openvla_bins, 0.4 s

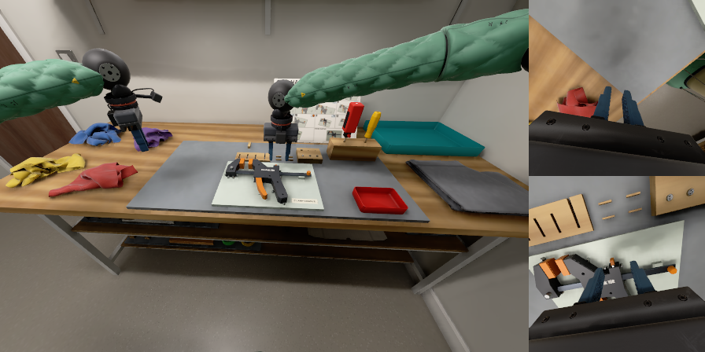R 53 -70 646, 0 78 63, 100 4 -4, 47. L -385 -98 564, 0 78 63, 45 56 -69, 21. Base. Head 3 38. Camera 435, 0 -78 -63

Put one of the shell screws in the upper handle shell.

176 92 170 128 128 128 62 128 128 128 128 128 128 48 128 128 128 128 128
